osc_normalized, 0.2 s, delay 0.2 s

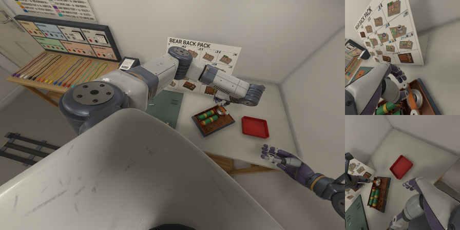R 443 -135 146, -18 89 -41, 79 -11 -60, 96, tips 15 -12 123, 21 106 124, 4 106 125, -13 107 122, -28 104 102. L 573 149 70, 0 0 -100, -28 -96 0, 24, tips 15 -27 124, 24 -66 125, 7 -67 125, -10 -41 66, -22 -39 59. Base. Head 47 60. Camera 95 48 630, 33 36 -87, 74 -68 0

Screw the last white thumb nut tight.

[0.000, 0.000, 0.000, 0.000, 0.000, 0.000, -1.00, 0.000, 0.000, 0.000, 0.000, 0.000, 0.000, 0.000, 0.000, 0.000, 0.000, 0.000, 0.000, 0.000, 0.000, 0.000, 0.000, 0.001, -0.006, 0.000, 0.000, 0.000, 0.63, 0.001, -0.021, 0.000, 0.000, 0.025, 0.000, 0.000, 0.025, 0.000, 0.000, 0.000, 0.000, 0.000, 0.000, 0.000, 0.000, 0.000, 0.000, 0.000, 0.000]
